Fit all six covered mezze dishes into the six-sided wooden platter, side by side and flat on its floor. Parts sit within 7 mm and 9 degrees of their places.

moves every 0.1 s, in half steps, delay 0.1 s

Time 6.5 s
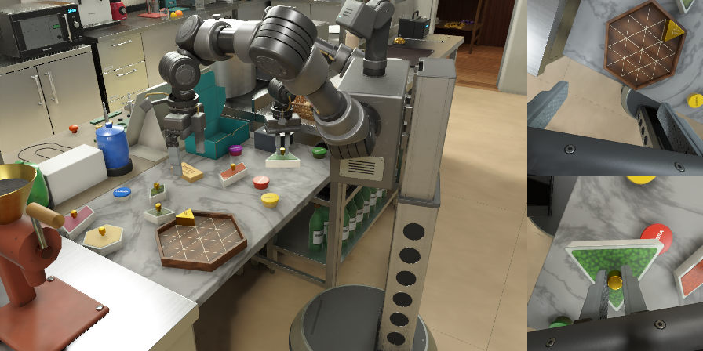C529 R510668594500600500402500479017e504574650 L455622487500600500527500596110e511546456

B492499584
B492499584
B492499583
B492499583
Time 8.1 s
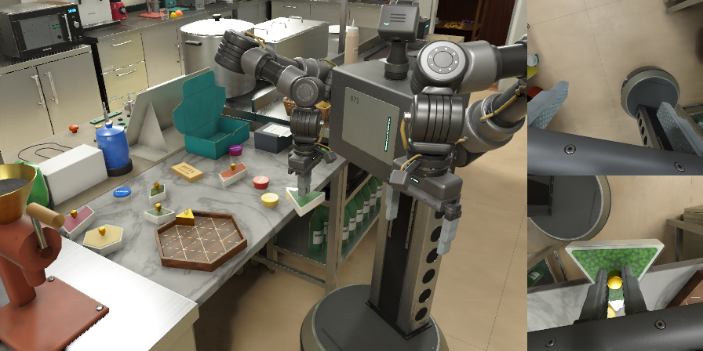C529 R524668529500600500449500414017e479574563 L566621417500600500448500585110e626546436

B499500512
R499498502 L497500501
hold
hold
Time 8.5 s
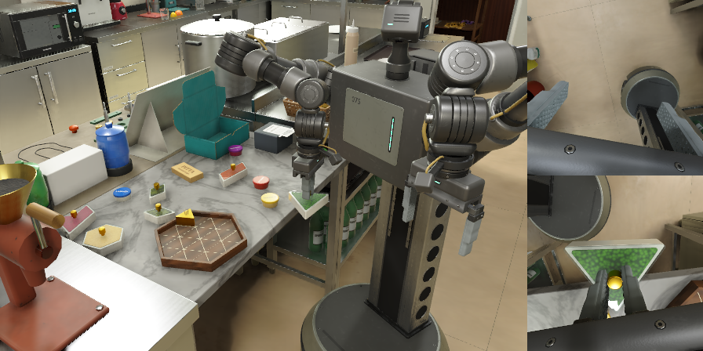C529 R526668527500600500453500412017e479574558 L572621416500600500444500583110e631546438

hold
hold
R484498496
R464496492
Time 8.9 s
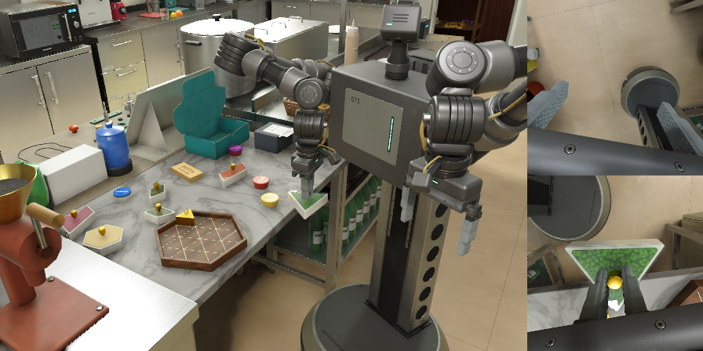C529 R526668527500600500453500412017e479574558 L571621416500600500444500583110e631546437

R439496488
R420496485
R407496480
R400494479
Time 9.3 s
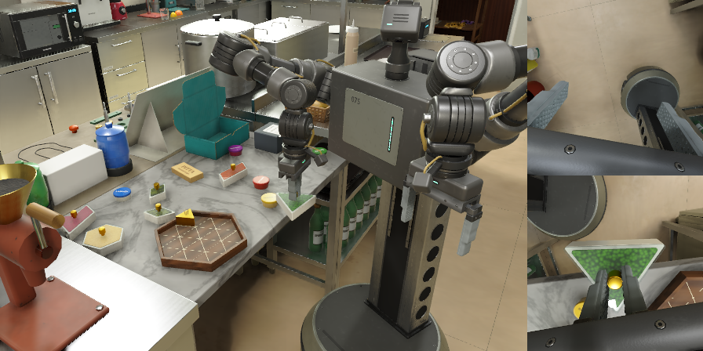C529 R515667525500600500453500412017e474576565 L571621416500600500444500583110e631546437

R397492477499502502500
R397492477e484500530
R399494478e491498522
R396494479e494498515
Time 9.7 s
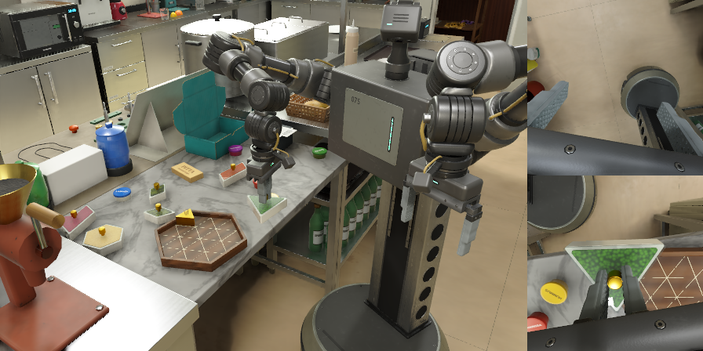C529 R494667520500600500452500412017e469577572 L571621416500600500444500583110e631546437

R397494477
R397492477500502500500
R397494477
R397494477
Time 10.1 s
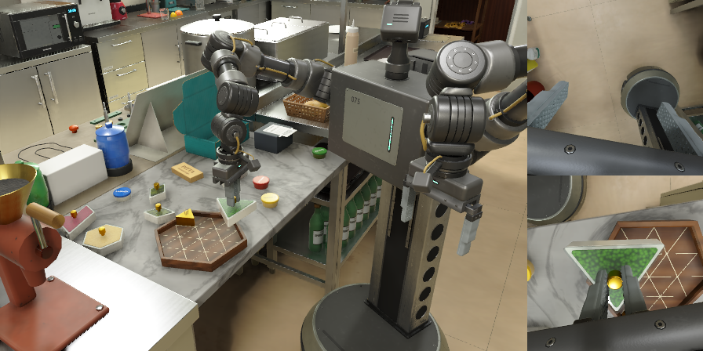C529 R472666515501600500452501412017e468578574 L571621416500600500444500583110e631546437

R399494478
R399494478
R399498476
R404506476499502502500
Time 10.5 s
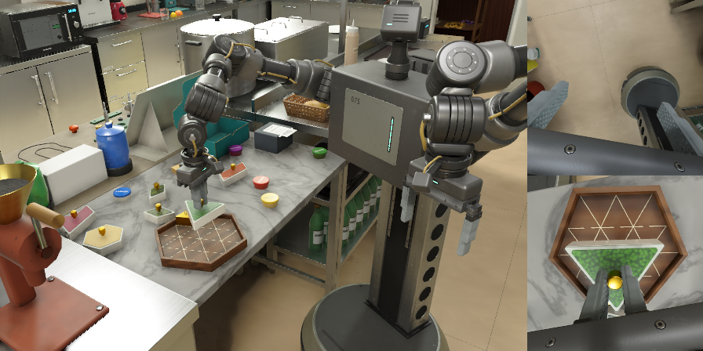C529 R450665511501600500452501413017e470580568 L571621416500600500444500583110e631546437

R424524482
R450542487
R477542492
R495530497
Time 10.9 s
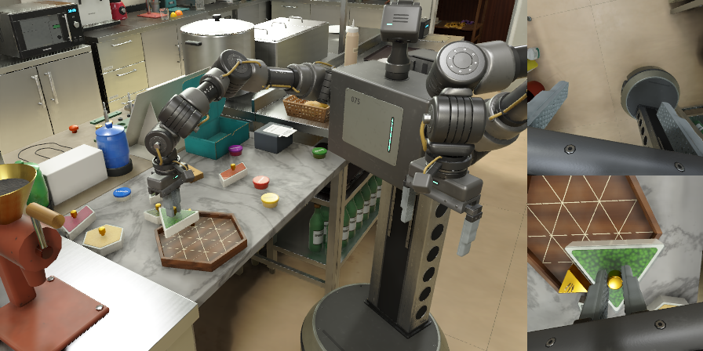C529 R434670507501600500451500413017e474589557 L571621416500600500444500583110e631546437

R500516500
hold
hold
hold
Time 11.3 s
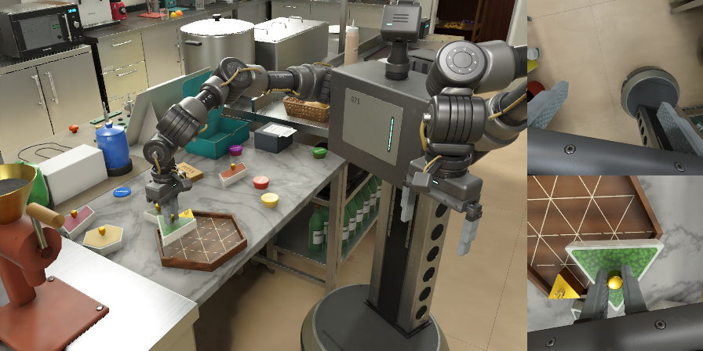C529 R433674507500600500451500413017e473592556 L571621416500600500444500583110e631546437

hold
R502506501
R500514500
R500524500
R500530500
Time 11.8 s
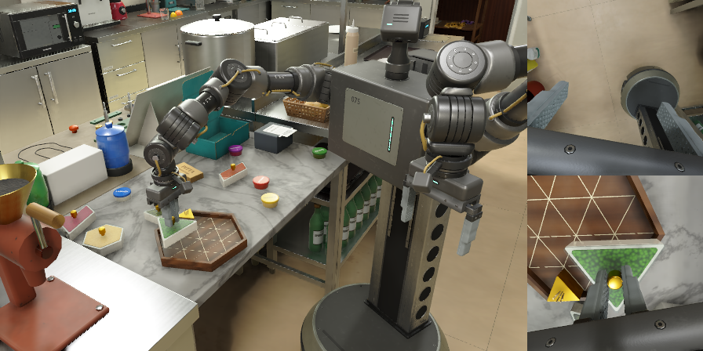C529 R433676507500600500451500413017e473593556 L571621416500600500444500583110e631546437

R500532500
R499530502
R499522502
R500512500
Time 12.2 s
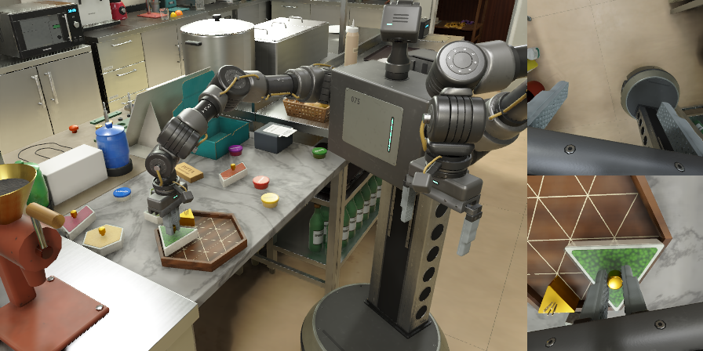C529 R433683507500600500451500413017e472598556 L571621416500600500444500583110e631546437

hold
hold
R502498501
hold
hold
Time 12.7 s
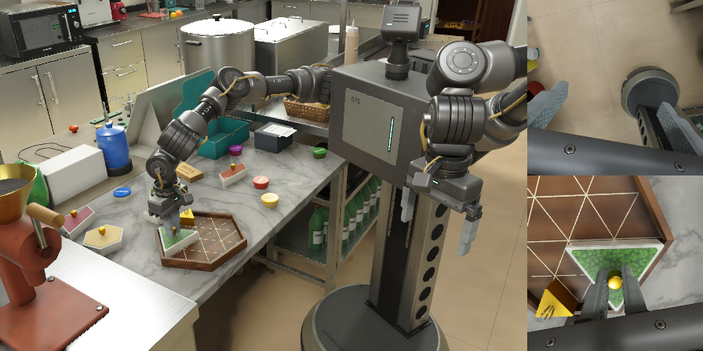C529 R433684507500600500451500413017e472599556 L571621416500600500444500583110e631546437

R500500500500500500523
hold
hold
hold
hold
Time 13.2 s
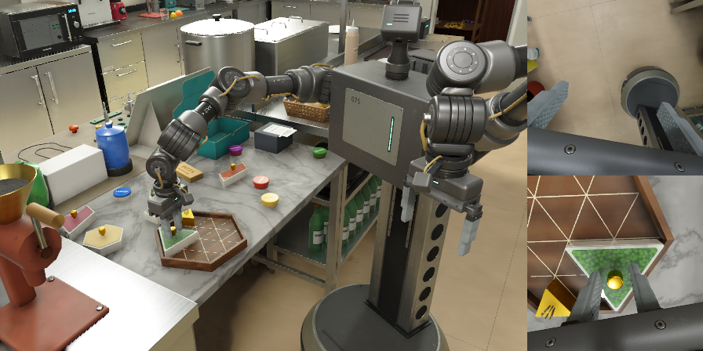C529 R433684507500600500451500413040e472599555 L571621416500600500444500583110e631546437

hold
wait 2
R502480501500504500500
R501456503500508500500
R495434509500516500500
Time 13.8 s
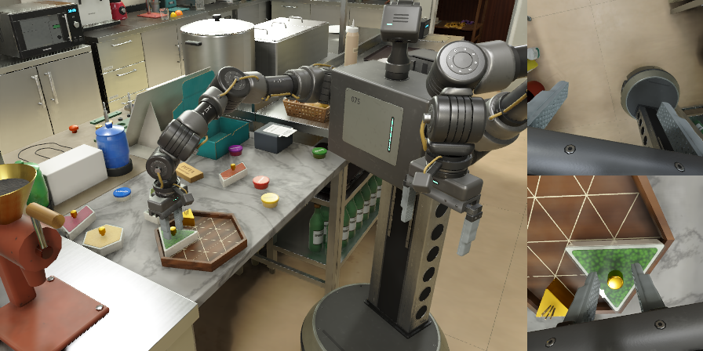C529 R433684507500600500451500413040e472598556 L571621416500600500444500583110e631546437

R490426519500522500500
R478442545500526500500
R465470570500526500500
R456494587500528500500
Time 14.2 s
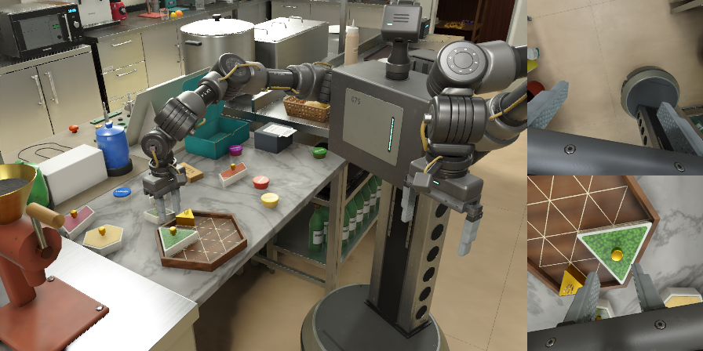C529 R431670511500600500438500421040e471589560 L572621416500600500444500583110e631546437

R454504591500528500500
R457506590500526500500
R459508585500526500500
R461520577500526500500
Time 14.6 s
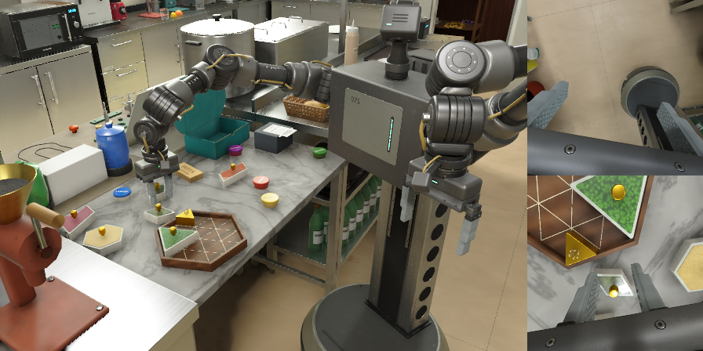C529 R422670530500600500424500435040e464588576 L571621416500600500444500583110e631546437

R468532565501522498500
R481538540501514498500
R491532518502508501500
R498520504
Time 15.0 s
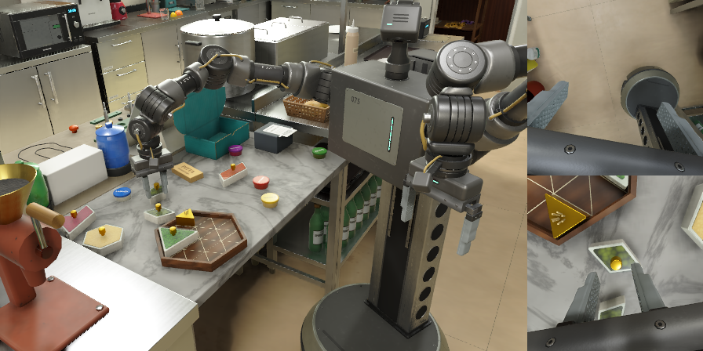C529 R415675543501600500415500447040e459591585 L571621416500600500444500583110e631546437

hold
hold
hold
hold
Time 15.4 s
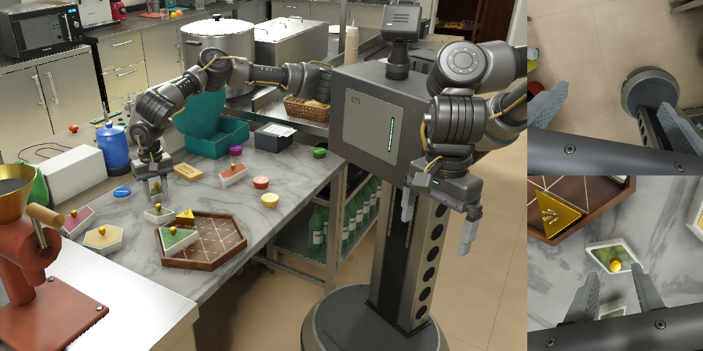C529 R415678543500600501414500449040e459593585 L572621416500600500444500583110e631546437

R500518500
R500534500
R500542500498500499500
R498538499
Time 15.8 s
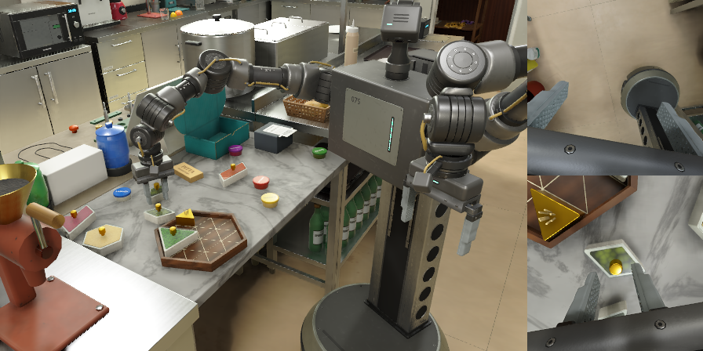C529 R415681543500600501414500448040e458595585 L572621416500600500444500583110e631546437

R500528500
R500518500500500500460
R500508500
hold
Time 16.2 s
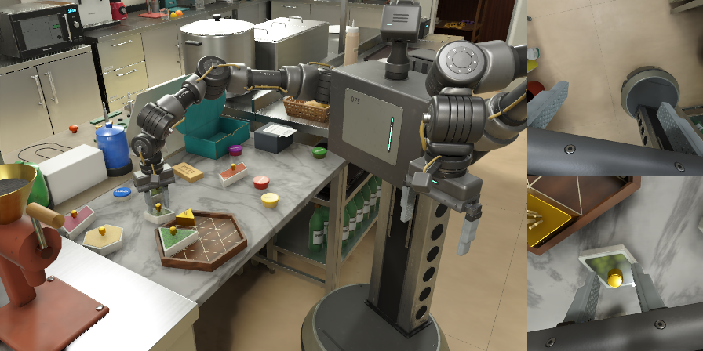C529 R415687543500600500414500449036e457599585 L571621416500600500444500583110e631546437

hold
hold
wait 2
R500482500500504500500
R500460500500508500500
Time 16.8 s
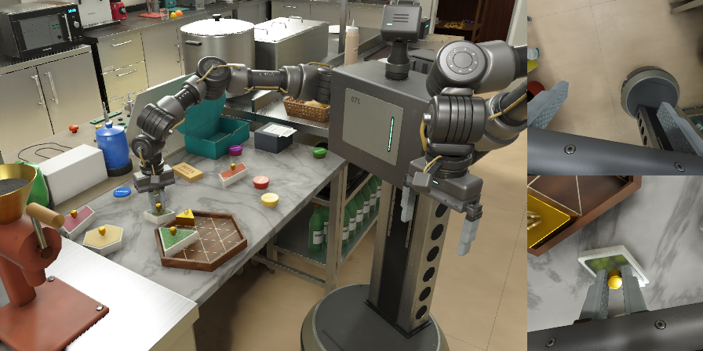C529 R415688543500600500414500449017e457599585 L571621416500600500444500583110e631546437

R502430501500516500500
R510410498500524500500
R539414491500528500500
R571432481500530500500e509442530
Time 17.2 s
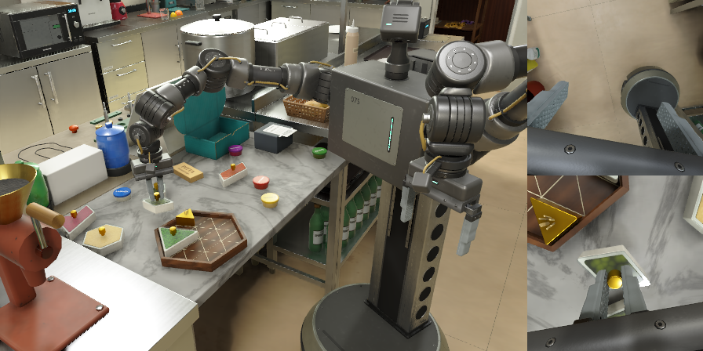C529 R415678543500600500410500456017e459592586 L571621416500600500444500583110e631546437

R595460478500530500500e509448534
R609480474500532500500e507462529
R616492473499532497500e508470515
R614494472499530497500e509476505
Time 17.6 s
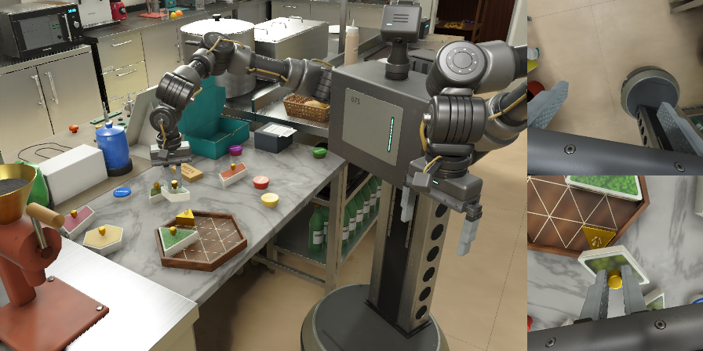C529 R433666539499600500402499479017e460582593 L571621416500600500444500583110e631546438

R614496472499530497500e507484495
R612502473501530498500e511480483
R591522478501528498500e508494477
R564544486500524500500e498516478
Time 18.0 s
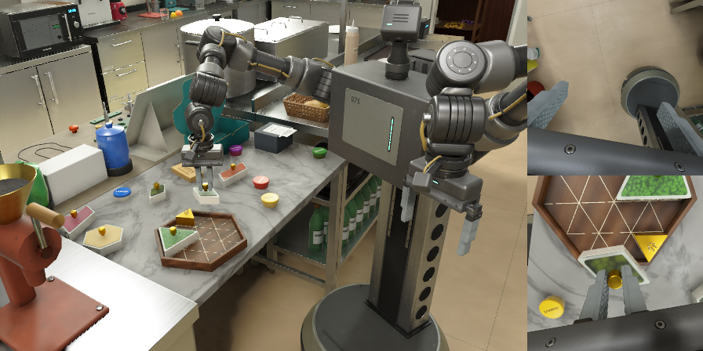C529 R456665533500600500400500501017e462577592 L571621416500600500444500583110e631546437

R533548493498514499500e491528486
R511534497499506497500e493522492
R502518501e497512496
R500506500
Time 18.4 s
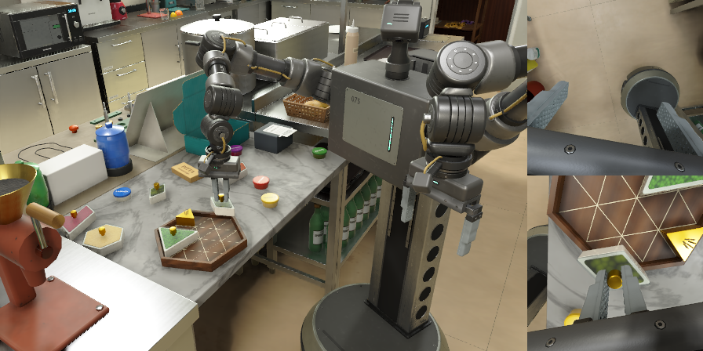C529 R465672531500600500401500512017e462581588 L571621416500600500444500583110e631546437

hold
hold
hold
R499508502499500502500
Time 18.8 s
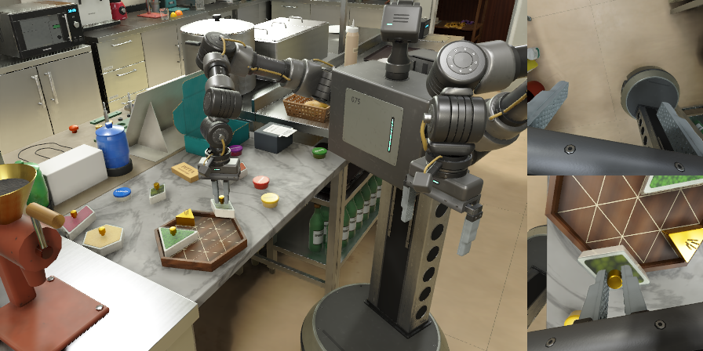C529 R465674531501600500401501513017e462581588 L572621416500600500444500583110e631546438

R499516502
R500524500
R500530500
R500532500
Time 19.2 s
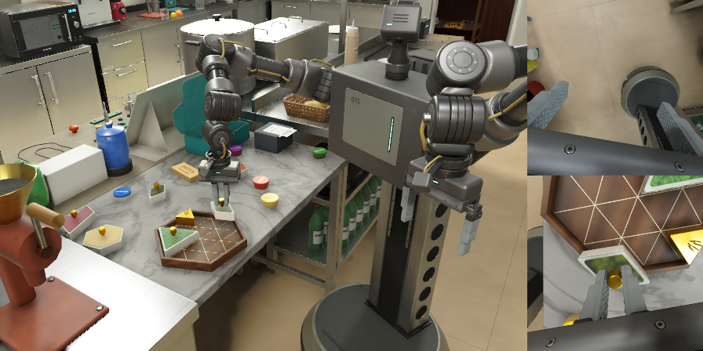C529 R465677531500600499401500513017e461583588 L571621416500600500444500583110e631546438

R500530500
R500522500
R500514500
hold
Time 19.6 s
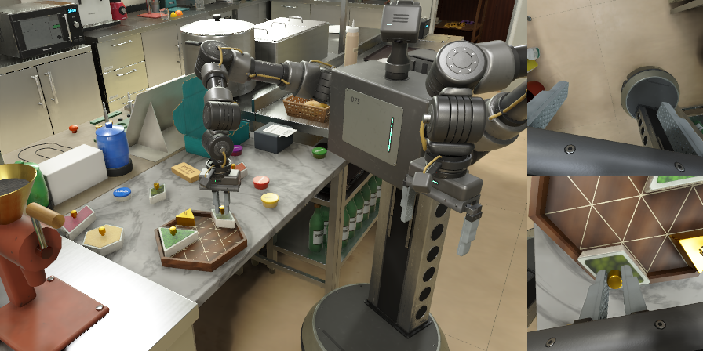C529 R465683531500600499401500513017e460588587 L571621416500600500444500583110e631546438

hold
R502500501500500500523
hold
hold
hold
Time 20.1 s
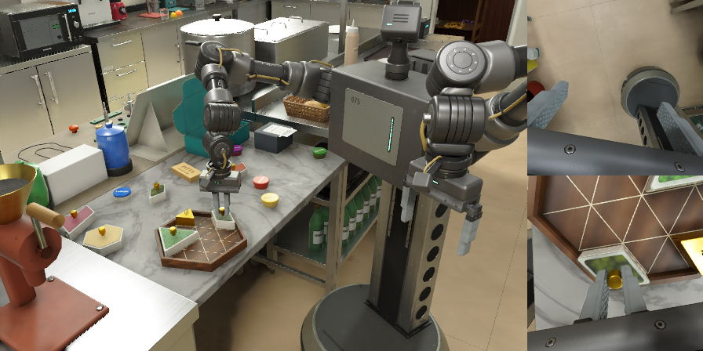C529 R465684531500600499401500513017e460588587 L571621416500600500444500583110e631546438

R500500500
hold
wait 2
R499476502500498500500
R501454507500496500500
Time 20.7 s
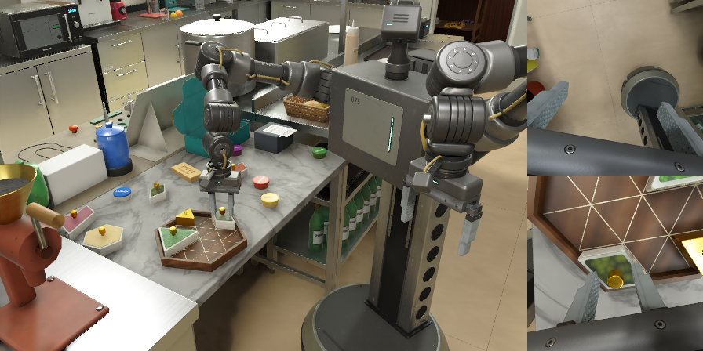C529 R465684531500600500401500513040e460588587 L571621416500600500444500583110e631546438

R501442532500492500500
R503448563500490500500
R504466590500488500500
R504486608500486500500e496482602
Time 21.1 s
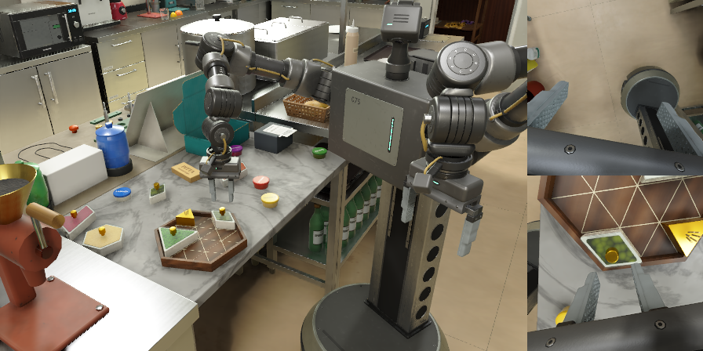C529 R465674537500600499400500508040e460581595 L572622416500600500444500583110e631546438

R503496615501486498500
R503496615501486498500
R504496611502488501500
R504496611502488501500
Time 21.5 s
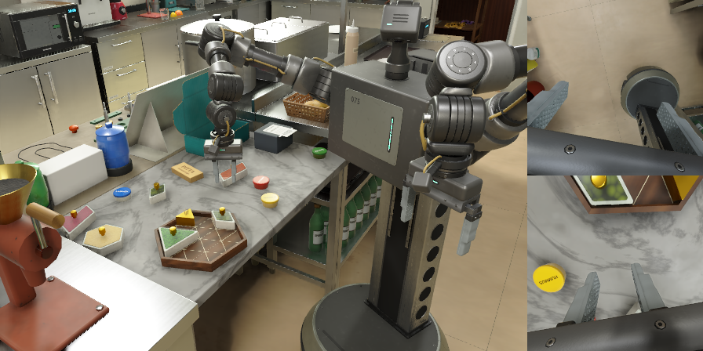C529 R466672557500600499400500499040e460579617 L571621416500600500444500583110e631546437

R503496613503486499500
R503496613501486498500e528516617
R505496614500486500500e538520620
R504498611502488501500
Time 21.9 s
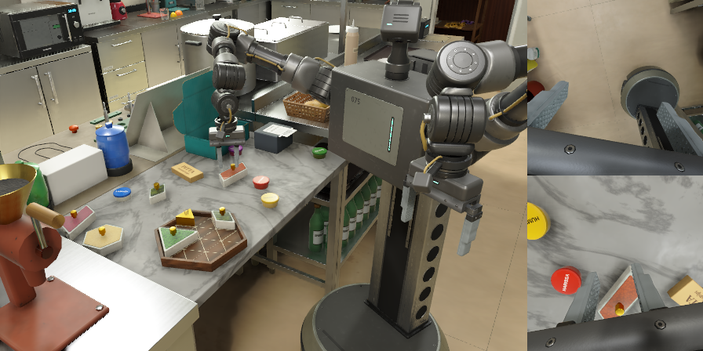C529 R467671583500600499401500488040e464582641 L571621416500600500444500583110e631546437

R504512599503488499500
R502526581503490499500
R500534552502494501500
R500534525500496500500
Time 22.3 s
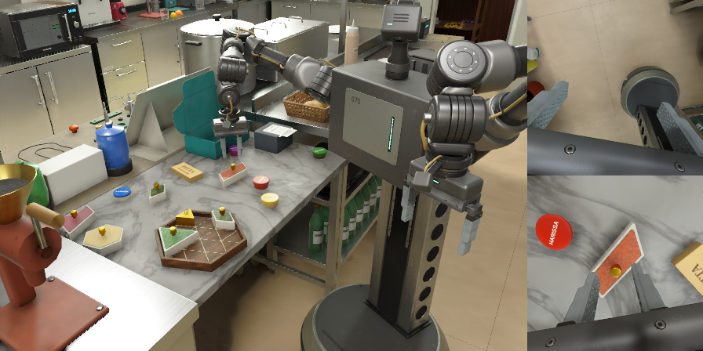C529 R468673604500600499402500479040e472591663 L572621416500600500444500583110e631546437

R501522507
hold
hold
hold
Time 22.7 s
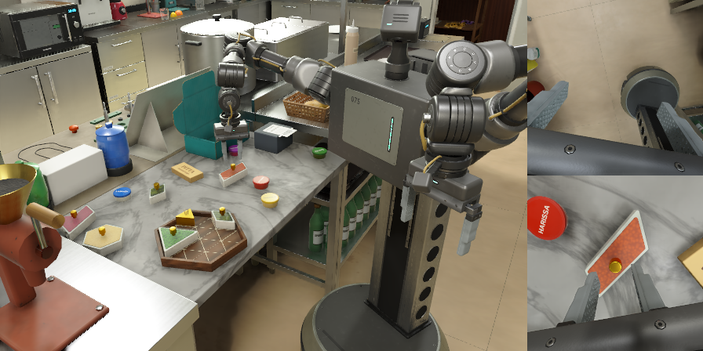C529 R468678607500600499403500478040e473595666 L571621416500600500444500583110e631546437

hold
R499518502
R499534502
R500542500
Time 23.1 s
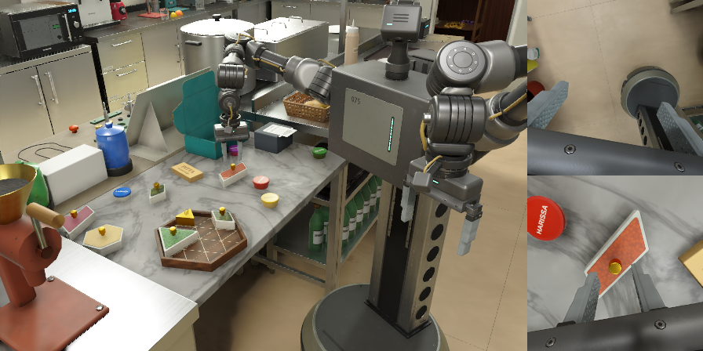C529 R468680607500600500403500478040e473595666 L571621416500600500444500583110e631546437

R498536499
R500526500
R500516500
R500508500
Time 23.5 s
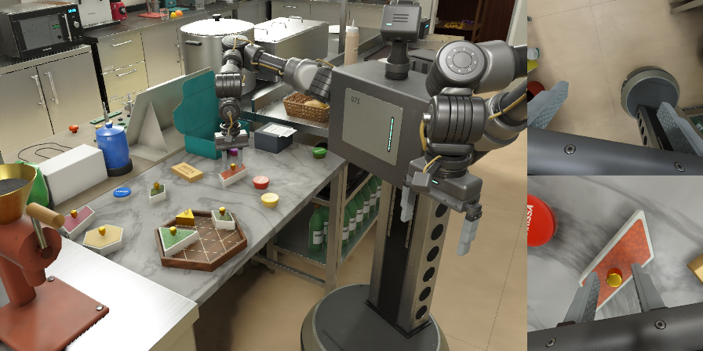C529 R468687607500600500403500478040e471599664 L571621416500600500444500583110e631546437

hold
hold
R500500500502500501460
hold
hold
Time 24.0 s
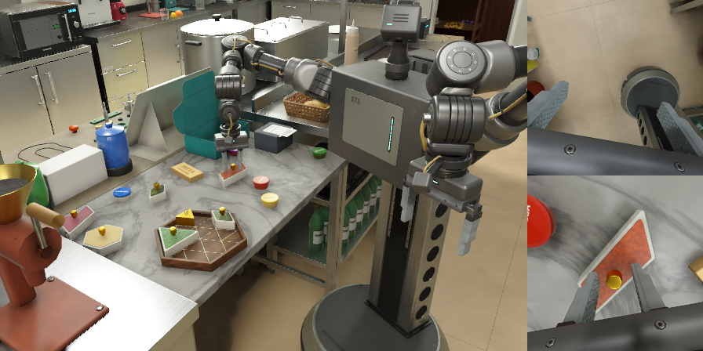C529 R467688607500600500403500478040e471599664 L571621416500600500444500583110e631546437

hold
R500502500
hold
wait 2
R501482498500504500500e503486499
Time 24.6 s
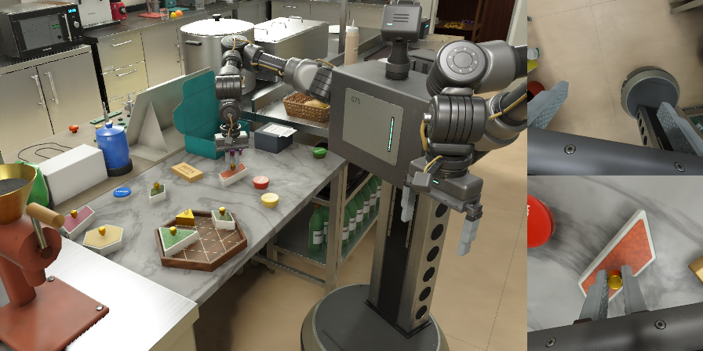C529 R468688607500600500403500478017e471599664 L571621416500600500444500583110e631546437

R499464493500508500500e504476502
R491448470500514500500e493460478
R483442443500522500500
R473450415500530500500
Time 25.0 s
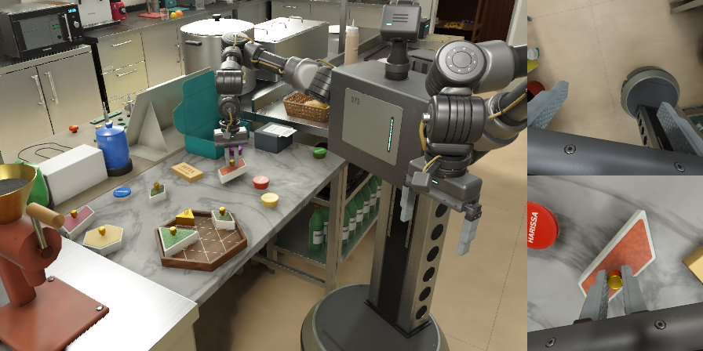C529 R467682605500600500401500483017e470595662 L571621416500600500444500583110e631546437

R468464399500532500500
R466472394500532500500
R466472394500532500500e474462396
R466470394499532502500e481466395
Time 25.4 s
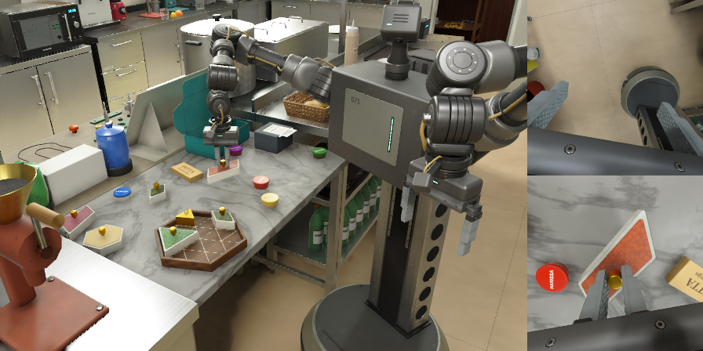C529 R460673586500600501400500506017e463585643 L571621416500600500444500583110e631546438

R466470394499532502500e487470396
R466472394500532500500e492478400
R466470394498532499500e497482399
R465470391499532502500
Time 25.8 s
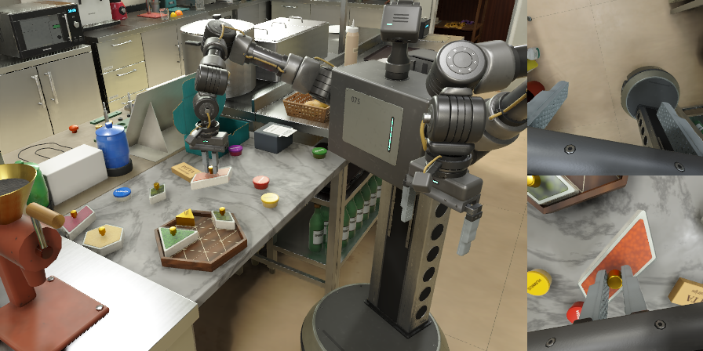C529 R453668564500600501404500529017e460579621 L571621416500600500444500583110e631546438

R466472394499532502500
R466470394499532502500
R467474396500532500500e522490390
R468494399499532502500e529494386
